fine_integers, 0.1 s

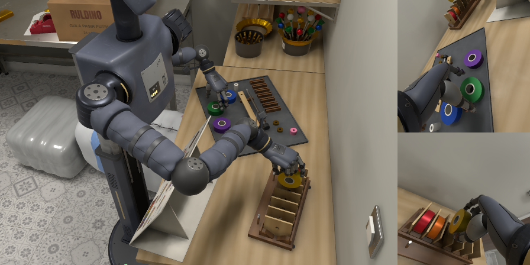R 575 21 177, 26 1 -97, 97 4 26, 45, tips 14 5 124, 15 86 125, 6 45 63, -10 43 56, -22 42 51. L 148 394 60, 0 0 -100, -91 42 0, 91, tips 15 7 125, 23 -97 127, 7 -100 125, -10 -40 66, -21 -39 59. Base. Camera 698 -834 1170, -33 64 -69, 90 43 -4
57543,2100,17716,20443,21255,2847,4536,1450,495,12449,1498,8603,12530,643,4460,6295,-1003,4254,5597,-2200,4151,5073,14782,39423,6037,16971,-26427,-74,9055,1494,695,12457,2334,-9711,12687,670,-10009,12530,-1018,-4019,6617,-2132,-3924,5918,0,0,0

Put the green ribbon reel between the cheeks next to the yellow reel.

57561,2120,17718,20443,21256,2844,3036,1515,2086,12339,1600,7097,12433,643,4461,6286,-1052,4205,5654,-2169,4150,5063,14789,39431,5326,16969,-26422,-79,9057,1499,692,12459,2380,-10131,12558,675,-10012,12530,-1024,-4032,6559,-2127,-3888,5837,2,6,0
